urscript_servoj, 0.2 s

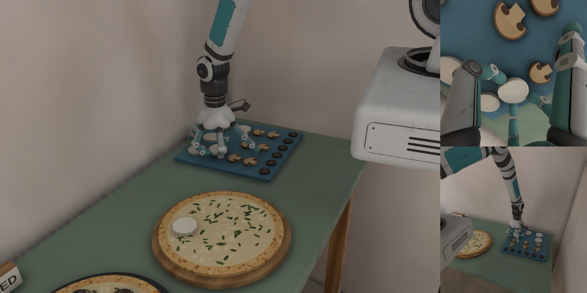R joints 20 62 91 0 27 -110, 580 -184 26, 0 0 -100, -1 100 0, 49, tips 0 -33 133, 107 -35 134, 19 26 133, -19 26 133, -108 -35 133. Torso joints 859. Base. Camera 107 694 574, 41 -78 -47, -89 -44 -5
servoj([0.3404, 1.0765, 1.5861, -0.0009, 0.4782, -1.9174])
rq_move(176)
set_thumb([0.000, -0.033, 0.133])
set_index([0.107, -0.035, 0.134])
set_middle([0.019, 0.026, 0.133])
set_ring([-0.019, 0.026, 0.133])
set_little([-0.108, -0.035, 0.133])
set_torso([0.859])
set_base([0.000, 0.000, 0.0000])

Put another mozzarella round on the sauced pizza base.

servoj([0.3407, 1.0472, 1.6031, -0.0007, 0.4915, -1.9178])
rq_move(200)
set_thumb([0.000, -0.031, 0.133])
set_index([0.108, -0.035, 0.133])
set_middle([0.017, 0.024, 0.132])
set_ring([-0.017, 0.025, 0.133])
set_little([-0.105, -0.034, 0.136])
